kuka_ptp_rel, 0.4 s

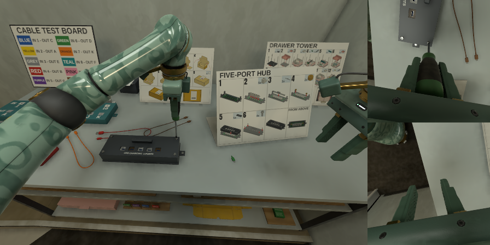R joints 125 71 -93 125 -117 129 -80, 377 -314 230, 0 -1 -100, 100 -1 0, 39. L joints 94 11 -65 78 138 -148 -149, 539 49 192, 1 1 -100, 100 -3 1, 29. Torso joints 285. Base. Camera 171 4 476, 74 4 -68, 5 -100 0

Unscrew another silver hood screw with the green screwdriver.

R: PTP_REL {A1 -0.07, A2 -0.14, A3 -0.07, A4 -0.27, A5 -0.04, A6 -0.05, A7 -0.12}
L: PTP_REL {A1 2.19, A2 1.39, A3 -5.02, A4 0.11, A5 -2.77, A6 8.35, A7 17.45}
L: GRIP(19.0)
